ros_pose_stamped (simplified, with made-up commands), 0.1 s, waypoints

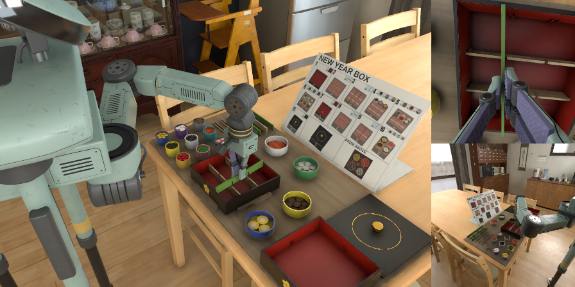R 568 100 786, 0 1 -100, -34 94 0, 3. Base. Camera 241 -670 1523, 25 76 -60, 94 -34 -3
pose: {position: {x: 0.5680, y: 0.1005, z: 0.7858}, orientation: {x: -0.170, y: 0.985, z: 0.003, w: 0.000}}
gripper: {position: 0.0033}
base: {forward: 0.0000, left: 0.0000, turn_left: 0.000}

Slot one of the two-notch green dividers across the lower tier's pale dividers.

pose: {position: {x: 0.5680, y: 0.1005, z: 0.7781}, orientation: {x: -0.118, y: 0.993, z: 0.001, w: 0.000}}
gripper: {position: 0.0000}
base: {forward: -0.0001, left: 0.0000, turn_left: 0.000}
